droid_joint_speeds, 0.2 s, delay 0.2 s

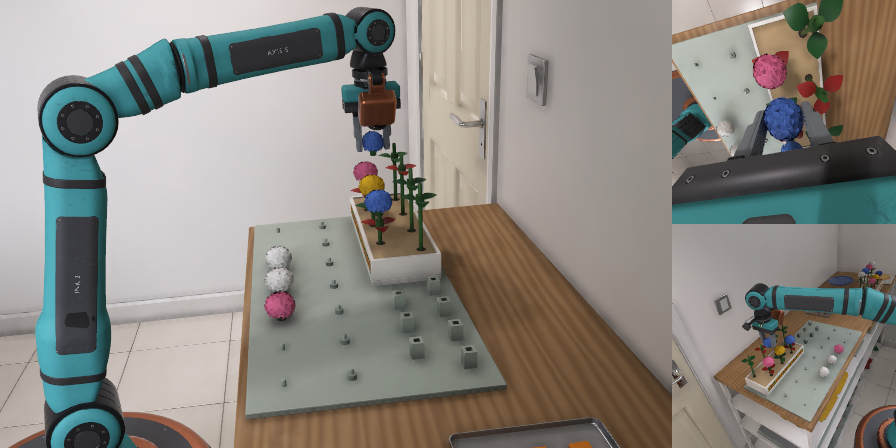R joints -22 6 81 0 93 108, 667 244 219, 0 0 -100, 100 7 0, 45. Camera 572 -1054 595, 1 92 -39, 100 -3 -7

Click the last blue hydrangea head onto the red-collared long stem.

[0.02, 0.11, -0.18, 0.00, 0.08, -0.03, 0.61]
